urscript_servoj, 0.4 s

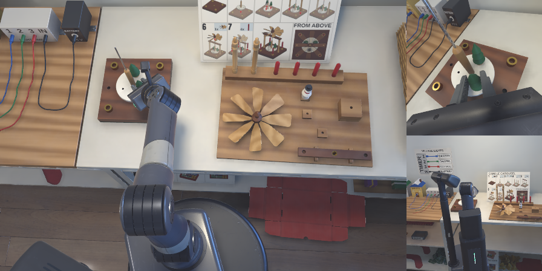R joints 15 9 103 50 37 -71, 530 -17 89, 69 30 -66, 40 -92 0, 26. Torso joints 273. Base. Camera -74 -130 1156, 34 -3 -94, -27 -96 -7
servoj([0.2593, 0.1598, 1.8009, 0.8768, 0.6503, -1.2398])
rq_move(194)
set_torso([0.273])
set_base([0.000, 0.000, 0.0000])

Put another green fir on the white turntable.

servoj([0.3696, 0.2972, 1.6415, 0.9413, 0.9596, -1.5357])
rq_move(213)
